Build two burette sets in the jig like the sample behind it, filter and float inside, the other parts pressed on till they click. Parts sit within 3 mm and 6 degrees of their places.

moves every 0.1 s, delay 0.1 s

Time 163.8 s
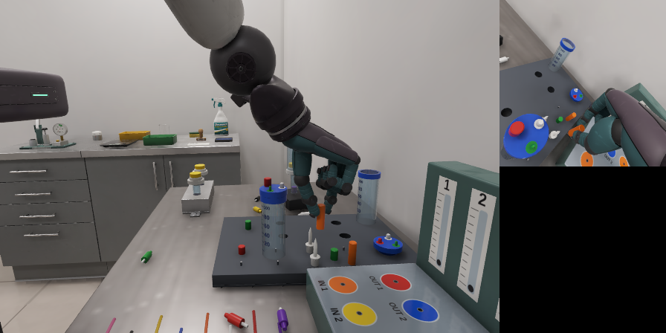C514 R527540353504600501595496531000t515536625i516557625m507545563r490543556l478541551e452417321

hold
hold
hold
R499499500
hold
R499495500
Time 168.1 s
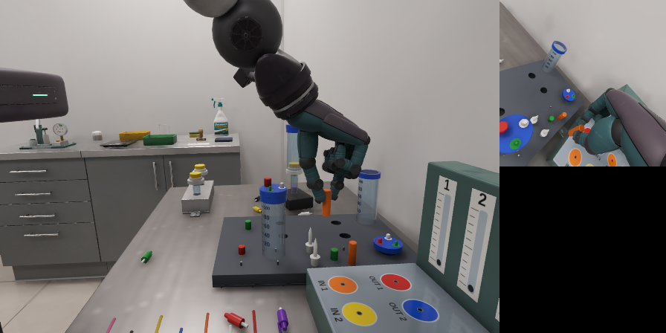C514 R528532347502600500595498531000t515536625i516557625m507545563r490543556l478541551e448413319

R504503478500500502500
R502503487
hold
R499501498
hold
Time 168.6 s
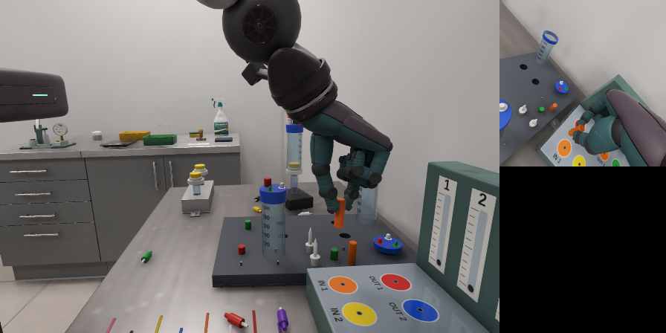C514 R530533340500600500595500531000t515536625i516557625m507545563r490543556l478541551e446416313

hold
hold
R497499506
R496500513500500499500
R494506524500500498500
R492514532500499497500
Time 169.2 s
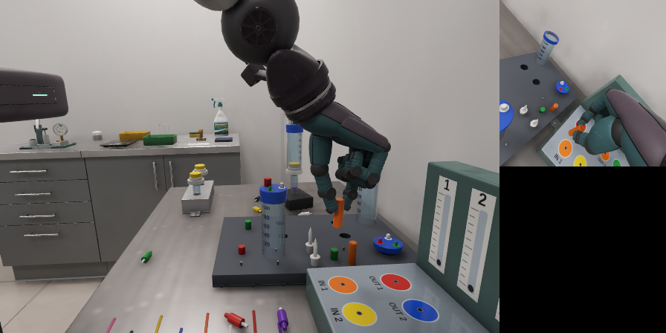C514 R530533341500600500595500531000t515536625i516557625m507545563r490543556l478541551e447416314

R491520535501500497500
R491522532501500497500
R493520525
R494516517
R496510509
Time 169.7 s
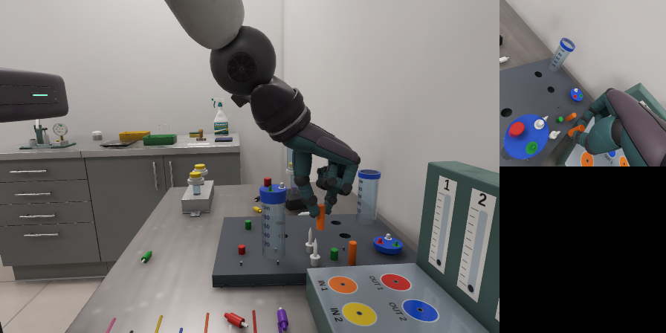C514 R527540353504600501595496531000t515536625i516557625m507545563r490543556l478541551e453417321

hold
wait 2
R499500500
hold
hold
R499492500
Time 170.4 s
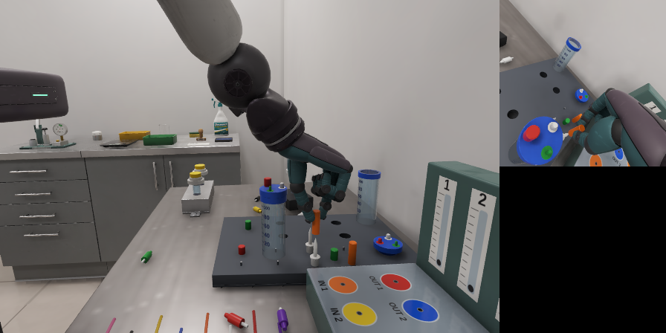C514 R526543355504600501595496531000t515536625i516557625m507545563r490543556l478541551e454419323

R499485500
R499478499
R499476496
R501476485
R502479473500500501500
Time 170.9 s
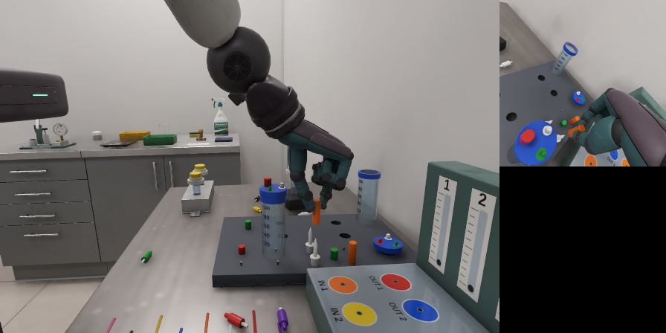C514 R526538355504600501595495531000t515536625i516557625m507545563r490543556l478541551e452415323

R502484461499500502500
R503489454499499503500
R502494455
R502498459500500502500
R501501469500500502500
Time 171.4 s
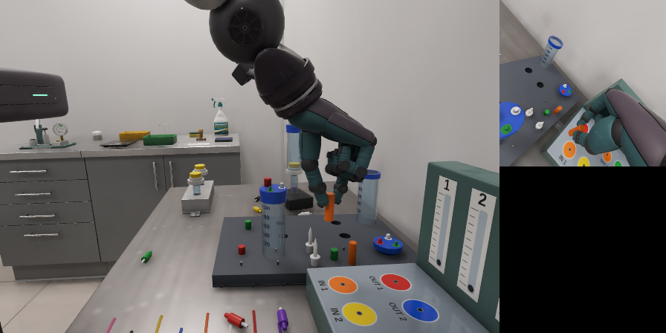C514 R528532341502600500595498532000t515536625i516557625m507545563r490543556l478541551e445414313

R501503478
R500504487
R500502494
hold
hold
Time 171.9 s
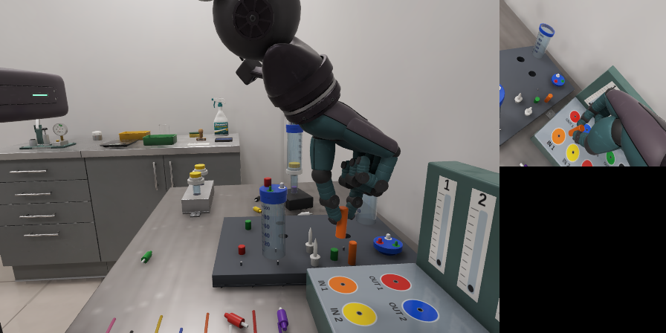C514 R528533332500600500595500532000t515536625i516557625m507545563r490543556l478541551e442418306

hold
R498499506
R498499513500500499500
R497503524
R496508534500500498500
R495513541501501497500
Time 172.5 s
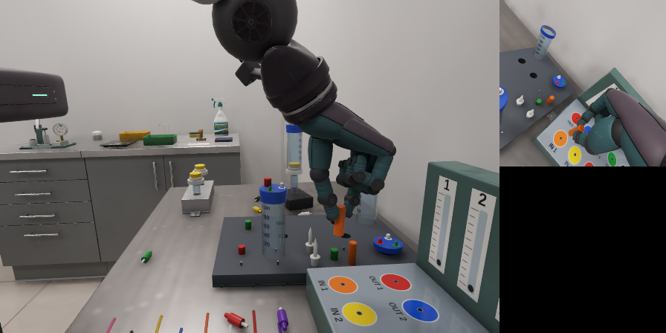C514 R528533335501600500595499532000t515536625i516557625m507545563r490543556l478541551e444417309

R495517543501501497500
R495518539501500497500
R495517534
R496515525500500498500
R497512517
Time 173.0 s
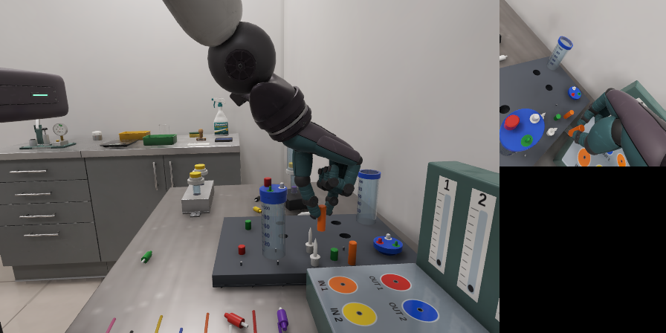C514 R527540351504600502595496531000t515536625i516557625m507545563r490543556l478541551e451417319

R498508509
R498504504
hold
hold
hold
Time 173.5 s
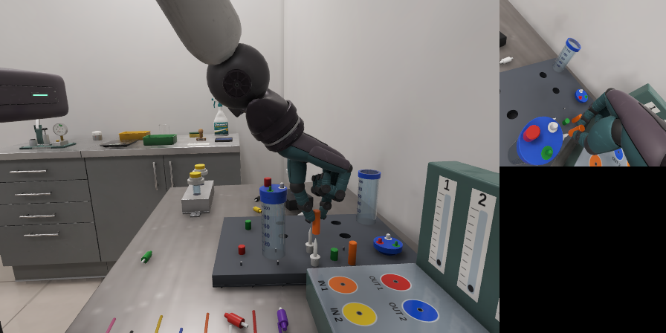C514 R526543355505600501595495531000t515536625i516557625m507545563r490543556l478541551e454419323

R499492500
R499484500
R500477498
R501474494
R503475483500500502500
R506478471500500503500
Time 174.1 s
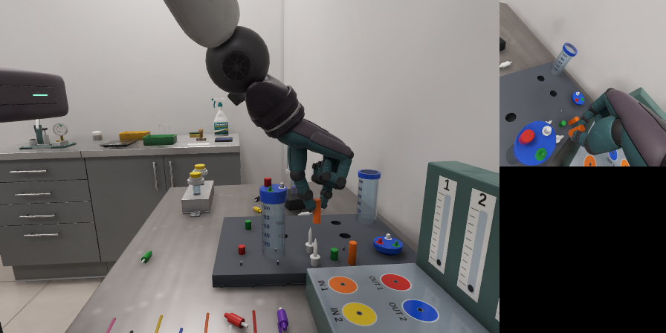C514 R526537355505600501595495531000t515536625i516557625m507545563r490543556l478541551e452415323

R507485463499500504500
R507491463499500503500
R506498469
R504503478
R502504487500500501500
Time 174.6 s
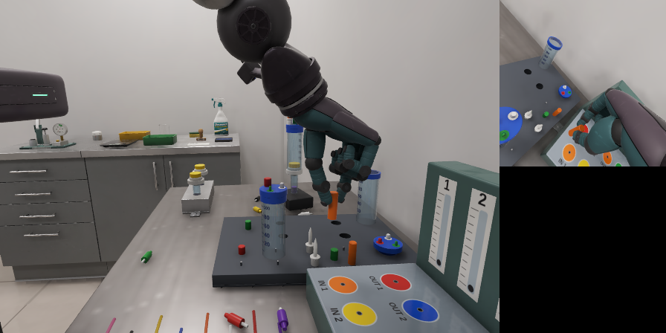C514 R529532343501600500595499531000t515536625i516557625m507545563r490543556l478541551e447414315

hold
hold
hold
hold
R497499506
R496500513500500499500
